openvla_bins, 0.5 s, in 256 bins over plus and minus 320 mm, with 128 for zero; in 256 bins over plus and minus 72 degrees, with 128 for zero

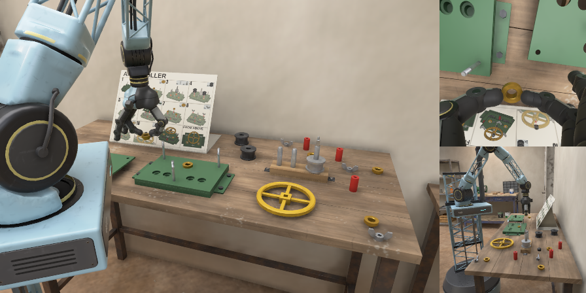R -259 -41 1127, 2 91 42, -97 -9 23, 25, tips 0 -26 158, 30 95 176, 0 22 160, -30 99 174. Base. Camera 510, -1 -92 -40

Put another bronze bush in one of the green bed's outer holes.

145 151 90 127 83 107 17 128 128 128 128 128 128 128 128 128 128 127 129 128 128 128
